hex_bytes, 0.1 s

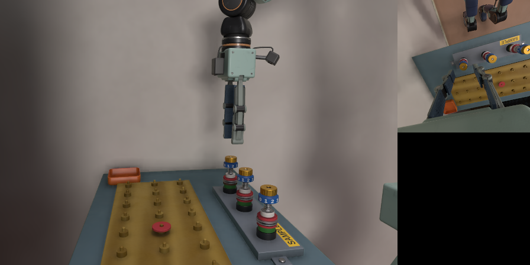R 80 113 678, 0 100 0, 18 0 -98, 55. Base. Camera 1125, 0 17 99, 100 -1 0

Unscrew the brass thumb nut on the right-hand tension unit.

8018008598008008ABB0B800800800
